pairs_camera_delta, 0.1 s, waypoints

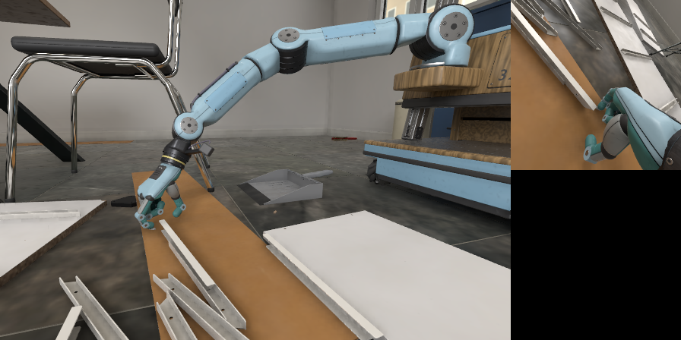R -219 126 632, 6 96 28, -63 26 -73, 34, tips 15 13 110, 15 81 111, 6 43 74, -10 40 66, -22 39 60. Camera 262, 0 -98 -21

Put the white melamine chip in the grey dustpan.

position x=-1 y=-1 z=+12 rotation rx=+0.2 ry=+0.6 rz=+0.0 grip=-1 thumb thumb_x=+0 thumb_y=+0 thumb_z=+0 index index_x=+0 index_y=+0 index_z=+0 middle middle_x=+0 middle_y=+0 middle_z=+0 ring ring_x=+0 ring_y=+1 ring_z=-1 little little_x=+0 little_y=-1 little_z=-1
